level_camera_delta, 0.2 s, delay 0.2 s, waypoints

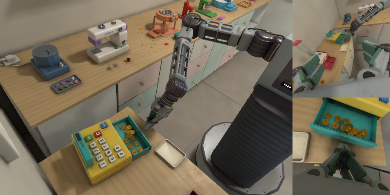R 78 776 567, -46 83 -30, -55 0 83, 0. L 542 435 326, -84 47 29, 33 1 94, 112. Camera 818, 6 72 70, 100 -8 0

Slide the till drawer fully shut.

R497505501500500500500 L500500500500500500500
